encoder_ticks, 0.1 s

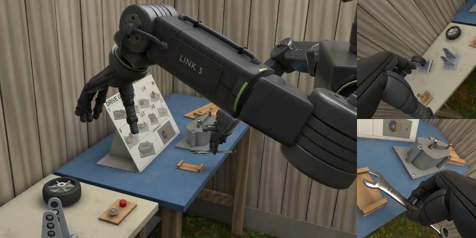R joints 73 72 -120 101 30 -65 136, 411 -486 82, 7 -1 -100, 29 -96 3, 9, tips 13 29 105, 20 50 105, 5 49 106, -9 36 47, -18 35 42. L joints 127 71 -105 101 103 -71 6, 513 318 503, 0 0 -100, -90 43 0, 81, tips 13 10 103, 18 -89 104, 3 -90 105, -11 -90 102, -24 -88 86. Torso joints 873. Base. Camera 270 970 782, 18 -91 -37, -98 -20 2
2875,2872,683,3192,2394,1309,3594,9,13,29,105,20,50,105,5,49,106,-9,36,47,-18,35,42,3496,2851,853,3194,3215,1245,2111,81,13,10,103,18,-89,104,3,-90,105,-11,-90,102,-24,-88,86,873,0,0,2048

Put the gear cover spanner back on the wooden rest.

2857,2758,727,3052,2525,1265,3637,0,15,46,98,19,43,103,5,41,102,-9,35,48,-18,35,42,3497,2852,853,3194,3215,1245,2111,81,13,10,103,18,-89,104,3,-90,105,-11,-90,102,-24,-88,86,873,0,0,2048
